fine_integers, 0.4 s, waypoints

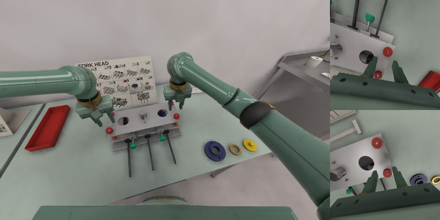R 496 -50 160, 0 0 -100, 18 -98 0, 42. L 409 256 160, 0 0 -100, -38 93 0, 42. Base. Head 0 49. Camera 133 0 553, 66 0 -75, 0 -100 0
49591,-4993,16006,-31245,-2858,-15,4160,40936,25550,15958,6027,-30813,-29,4170,0,0,0,26,8514

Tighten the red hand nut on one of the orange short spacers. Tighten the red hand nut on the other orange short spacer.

48616,-5275,15759,-29012,-11950,-82,4160,39906,25318,15593,14336,-27929,-94,4170,3,3,-1,27,8514
